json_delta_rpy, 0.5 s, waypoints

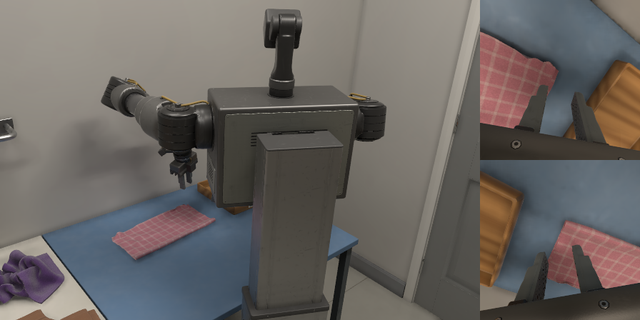R 447 94 911, 17 12 -98, -92 38 -12, 32. L 551 192 917, 20 -10 -97, 70 -68 21, 32. Base. Camera -1059 362 1755, 89 -21 -41, -21 -98 4

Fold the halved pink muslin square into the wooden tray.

{"right": {"position": {"x": -2.7, "y": 8.7, "z": 0.4}, "rotation": {"roll": 0.2, "pitch": 0.1, "yaw": 1.5}}, "left": {"position": {"x": -4.9, "y": 11.6, "z": 0.7}, "rotation": {"roll": -0.1, "pitch": 0.2, "yaw": 1.3}}, "base": {"forward": 0.4, "left": 0.0, "turn_left": -0.4}}
